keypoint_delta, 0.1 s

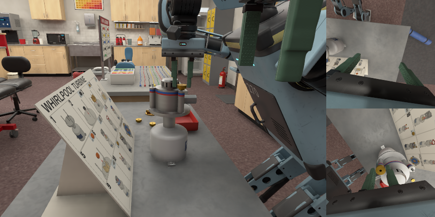R 55 122 585, 1 100 0, -99 1 15, 29. L 123 27 260, 0 100 0, -4 0 -100, 110. Base. Camera 375, 0 32 95, 100 -1 0

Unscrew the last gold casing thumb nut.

R500483500512500496488500504 L501500500
